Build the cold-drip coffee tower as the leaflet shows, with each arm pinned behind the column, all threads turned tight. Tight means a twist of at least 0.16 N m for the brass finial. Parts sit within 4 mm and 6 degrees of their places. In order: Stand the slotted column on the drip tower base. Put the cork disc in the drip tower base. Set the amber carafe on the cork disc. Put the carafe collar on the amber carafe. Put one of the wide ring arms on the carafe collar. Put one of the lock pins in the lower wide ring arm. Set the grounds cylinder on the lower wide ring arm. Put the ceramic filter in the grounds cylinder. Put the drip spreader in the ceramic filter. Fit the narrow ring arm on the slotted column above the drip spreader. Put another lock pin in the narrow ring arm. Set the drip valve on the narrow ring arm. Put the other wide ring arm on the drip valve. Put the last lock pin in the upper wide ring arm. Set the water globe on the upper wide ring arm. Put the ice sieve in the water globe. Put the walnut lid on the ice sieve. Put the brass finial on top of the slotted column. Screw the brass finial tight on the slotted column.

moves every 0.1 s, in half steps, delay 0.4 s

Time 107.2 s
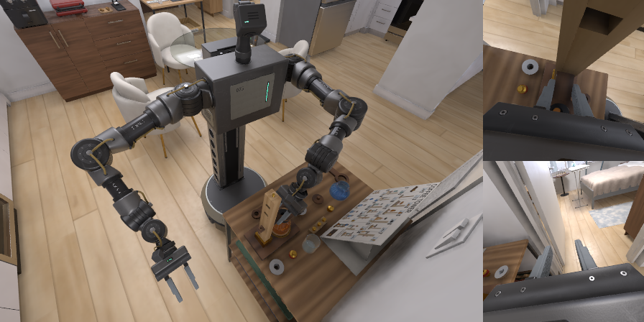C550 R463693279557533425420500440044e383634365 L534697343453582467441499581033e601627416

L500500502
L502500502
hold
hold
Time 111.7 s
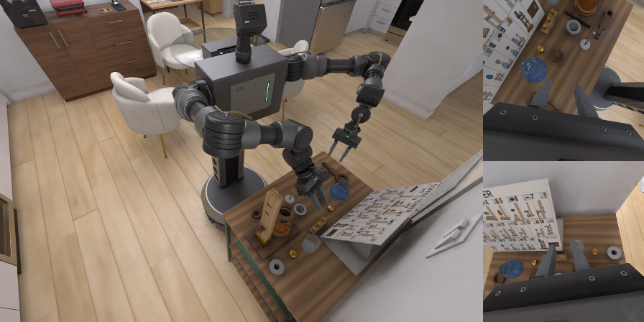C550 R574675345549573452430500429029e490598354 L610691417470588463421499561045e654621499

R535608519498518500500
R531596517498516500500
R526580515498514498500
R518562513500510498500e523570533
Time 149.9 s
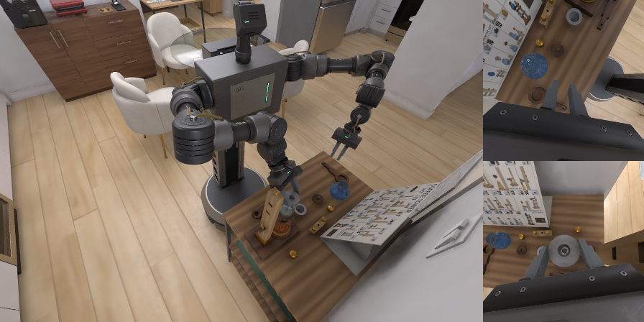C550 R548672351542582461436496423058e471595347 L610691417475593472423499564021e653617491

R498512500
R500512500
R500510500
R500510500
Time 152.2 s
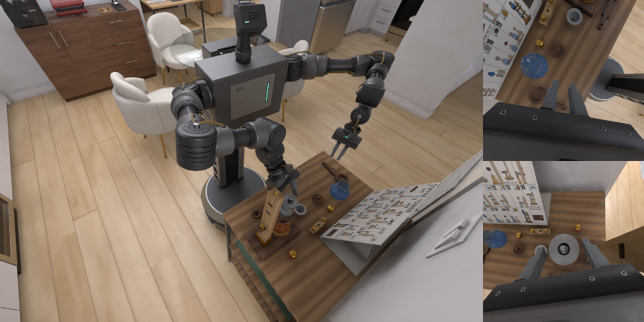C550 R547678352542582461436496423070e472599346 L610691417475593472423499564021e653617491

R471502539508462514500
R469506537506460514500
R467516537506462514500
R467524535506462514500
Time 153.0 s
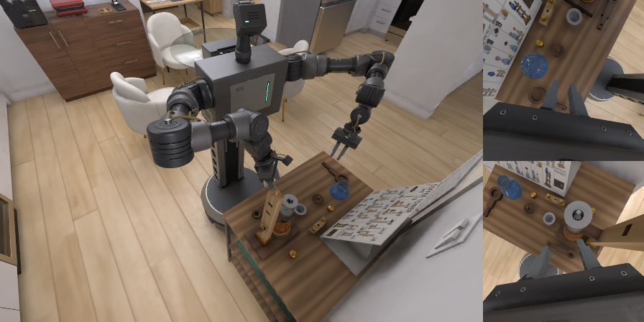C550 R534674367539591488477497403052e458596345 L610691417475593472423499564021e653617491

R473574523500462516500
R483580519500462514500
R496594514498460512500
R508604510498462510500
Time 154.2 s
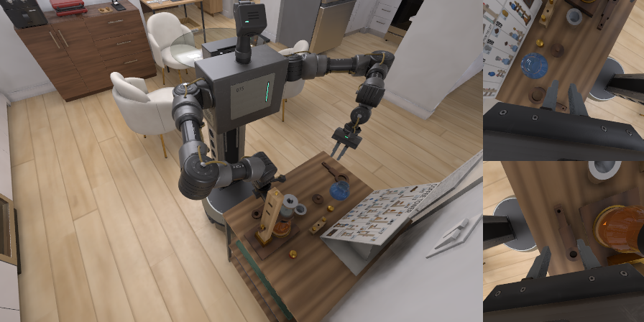C550 R529722377515598510552501415052e470627342 L610691417475593472423499564021e653617491

hold
hold
hold
hold
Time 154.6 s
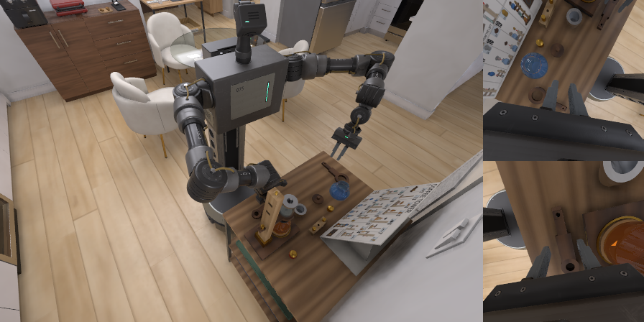C550 R532730377514599510559500420052e475634343 L610691417475593472423499564021e653617491

hold
R500518500
R500534498
R500540500
R500530498
R500520500
R500510500500500498473
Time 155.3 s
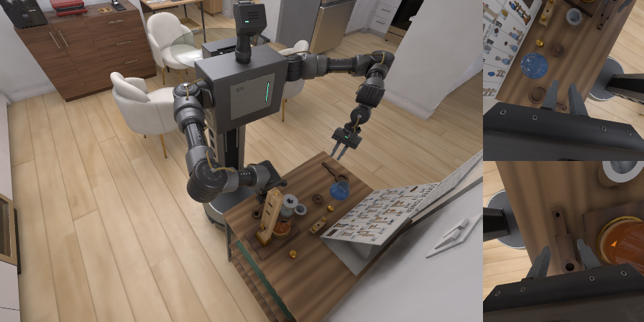C550 R532730377513599511559501420052e475635343 L610691417475593472423499564021e653617491

hold
R500502500
hold
hold
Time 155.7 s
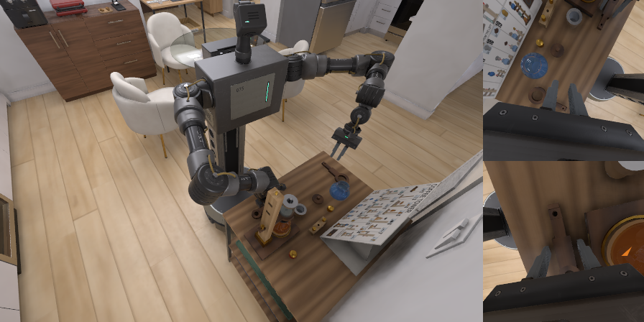C550 R532737377513599511559501420052e476640344 L610691417475593472423499564021e653617491

hold
R500478502500502500500
R500452504500506500500
R504428508498518500500
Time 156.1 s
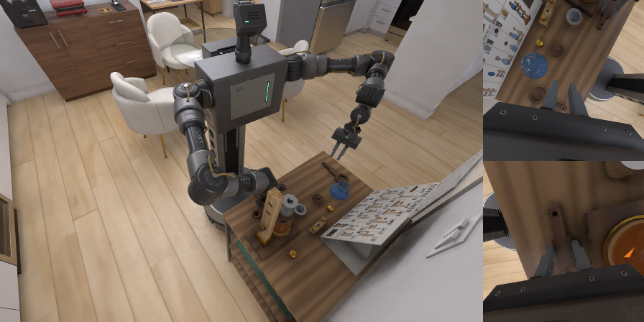C550 R532738377514598511559500420034e475641344 L610691417475593472423499564021e653617491

R506418514500528502500
R509410518500536500500
R509404520500540500500e514428504 Le500502500
R509404520500540500500e520422509
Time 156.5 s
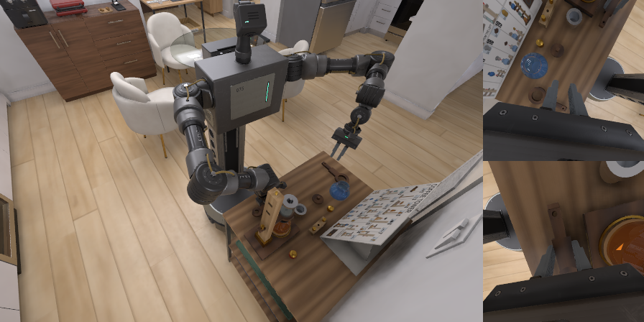C550 R532734377515598511558500419033e475638343 L610691417475593472423499564021e653617491

R511400520500542500500
R511406518500542502500
R508408516500542502500
R508416514502540500500
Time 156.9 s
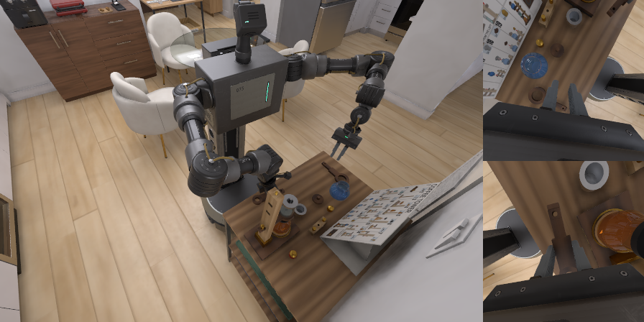C550 R534714381517598506534500406033e476626343 L610691417475593472423499564021e653617491

R510422510500540500500e511428522
R510430506500542500500e511420528
R512436502500542500500e509418532
R512444498500542500500
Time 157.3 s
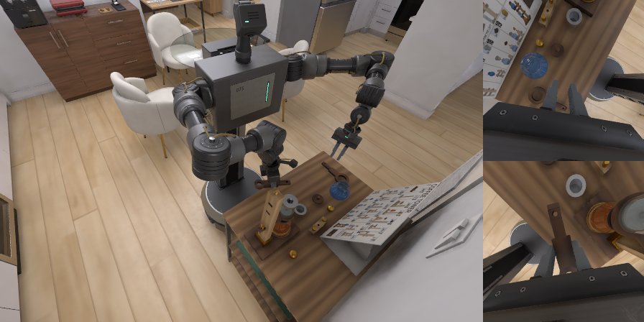C550 R536695384517598500505500400033e480610346 L610691417475593472423499564021e653617491

R512452494500540500500
R514458488500540500500
R514466484500540500500e507460522
R513472482500542500500e507454528
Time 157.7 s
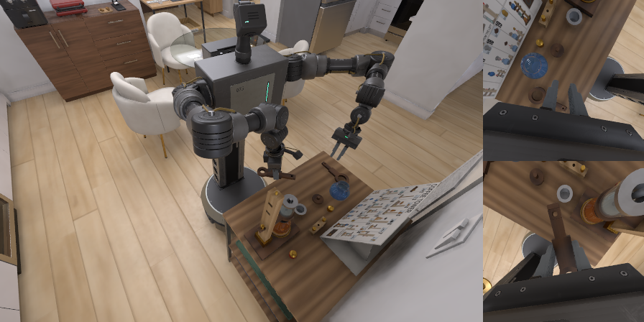C550 R538682385517598496480500402033e482594351 L610691417475593472423499564021e653617491

R513480480500542500500e507466522
R513486476500540500500e508484514
R513490472500540500500
R513492472500540500500e512490512
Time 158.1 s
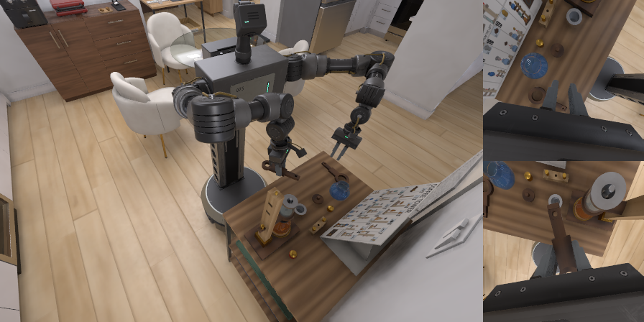C550 R541673383515598491450500414033e483586356 L610691417475593472423499564021e653617491

R515492472498542500500e515478522
R515490474498542500500e515478522
R515490474498542500500e514490514
R513490474500540500500e514498508
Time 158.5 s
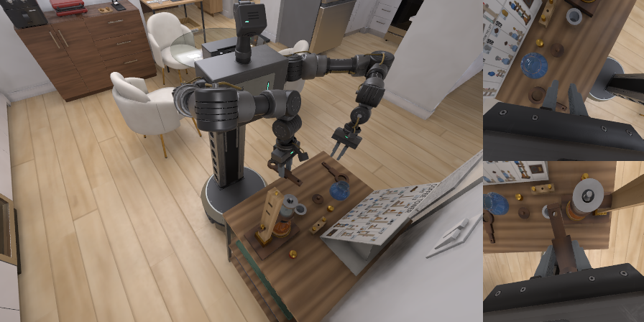C550 R544670378512598487427500431033e485581359 L610691417475593472423499564021e653617491

R513492472500540500500e516500510
R511492474500542500500e517488518
R511494476498542500500e517484522
R509492478498540498500e516492516
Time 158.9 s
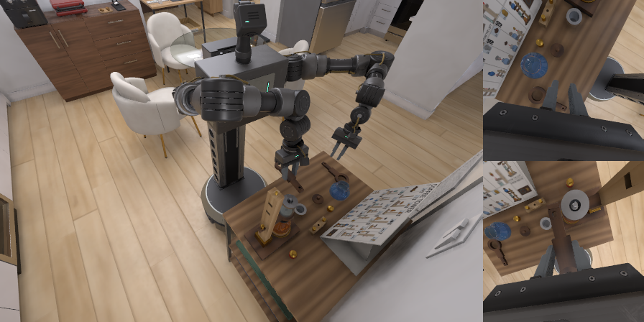C550 R547668372508598483410499456033e488578363 L610691418475593472423499564021e653617491

R507494478500540498500e514502508
R505496478500542500500e514500510
R503498478500542500500e519492519
R503496482500540500500e517492518
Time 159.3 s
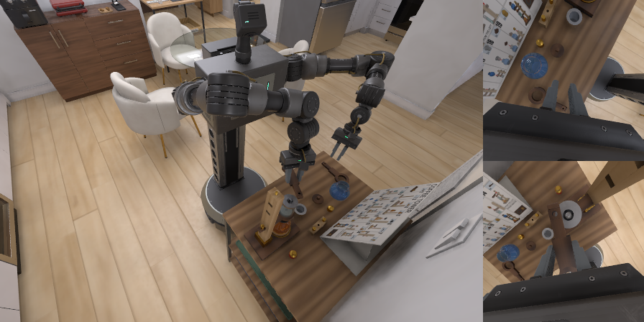C550 R549667367503598482401499483033e491577366 L610691417475593472423499564021e653617491

R504496486500540500500
R502498486500540500500
R498500484500540500500e514502508
R496502484500540500500e512494514
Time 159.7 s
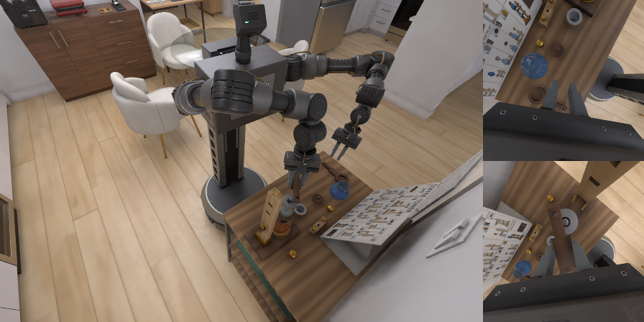C550 R550666362498598482401500513033e494576368 L610691417475593472423499564021e653617491

R496500486500542500500
R496500490500542500500
R496500488500542500500
R496502488500540500500e510504504
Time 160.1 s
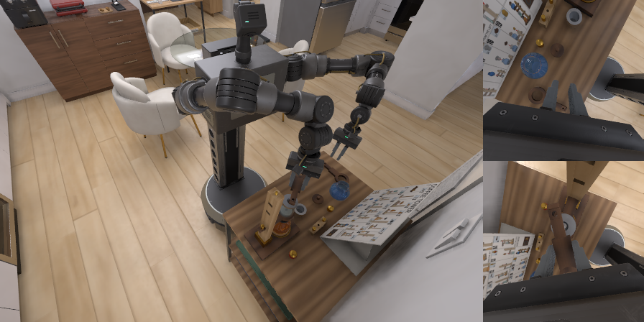C550 R551665359492598483408500540033e497577370 L610691417475593472423499564021e653617491

R496502488500538500500e510498510
R496502490498532500500e508500506
R494506490498526500500e504508498
R490516488500518500500e498512488
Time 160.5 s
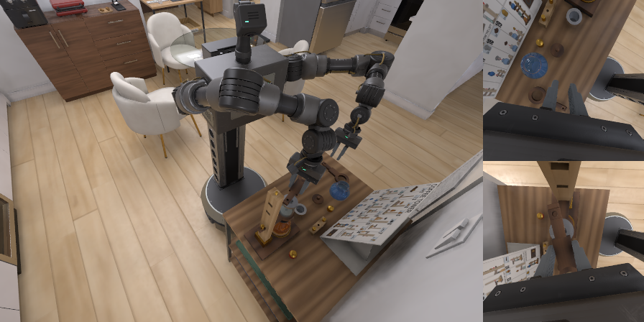C550 R550666357488598486424500565033e499578371 L610691417475593472423499564021e653617491

R486524486
R488518490
R494508498
hold
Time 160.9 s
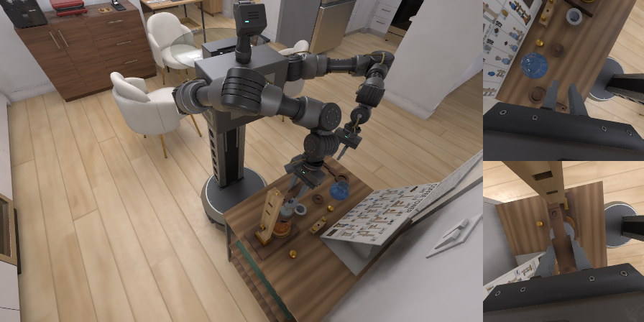C550 R549666355485598488438500579033e500578371 L610691417475593472423499564021e653617491

hold
hold
hold
hold
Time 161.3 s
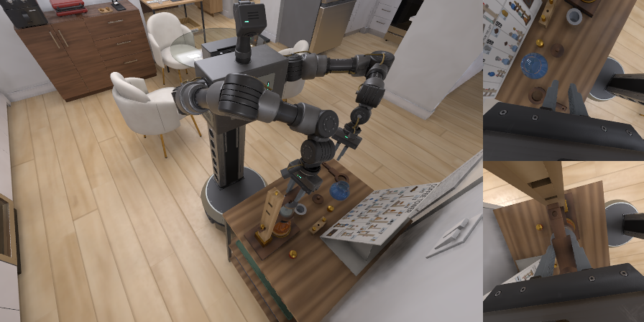C550 R547670353485598489441500581033e499580369 L610691417475593472423499564021e653617491

hold
hold
R498498498500502500500
R496498494
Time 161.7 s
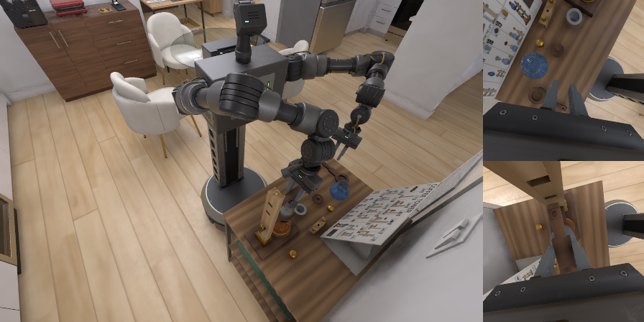C550 R547670353485598489441500581033e499580369 L610691417475593472423499564021e653617491

R494496492
R492496492
R490498492
R490500492
R490500492
R490500492
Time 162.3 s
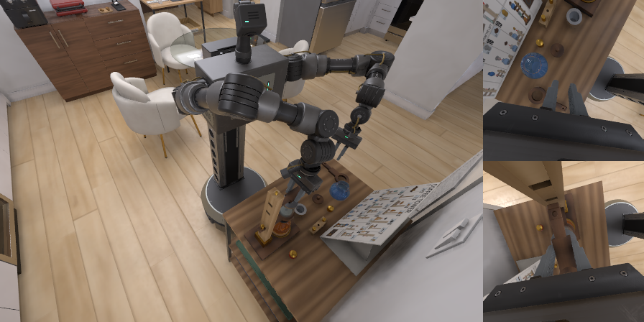C550 R547669353485598489442500581033e499580369 L610691417475593472423499564021e653617491

R488500492
R488500492
R488498492
R490498492
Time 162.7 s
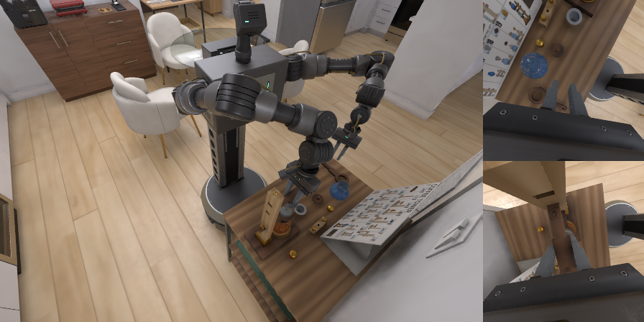C550 R545669351485598489442500581033e497580367 L610691417475593472423499564021e653617491

R490498494
R490500494
R490500494
R490498494
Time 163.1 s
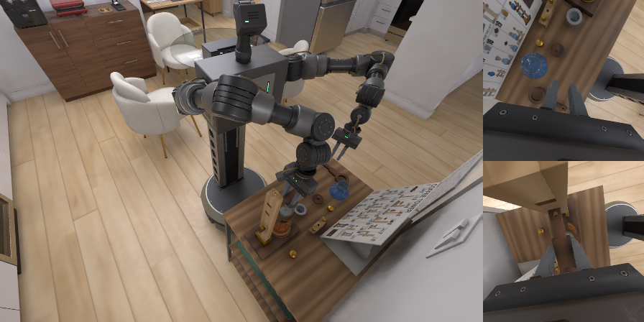C550 R543669350485598490442500581033e495579366 L610691417475593472423499564021e653617491

R490498492
R488498492
R488498492
R490498494
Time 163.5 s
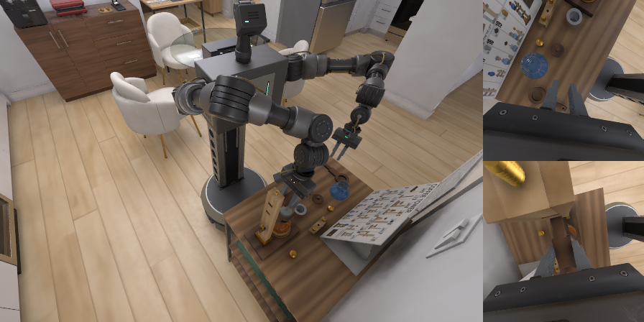C550 R541669348485598489442500581033e493579365 L610691417475593472423499564021e653617491

R490500494
R490500494
R490498492
R490498492
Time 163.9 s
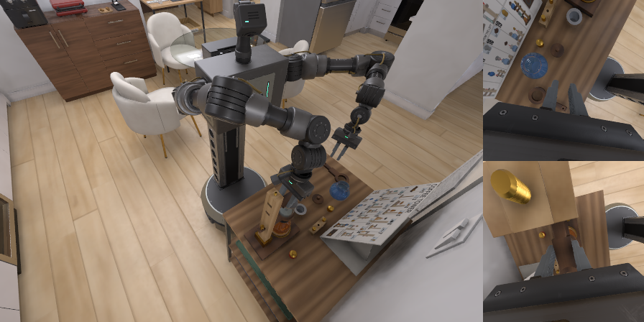C550 R539669347485598490442500581033e491579364 L610691417475593472423499564021e653617491

R488498492
R488498494
R490498494
R490498494
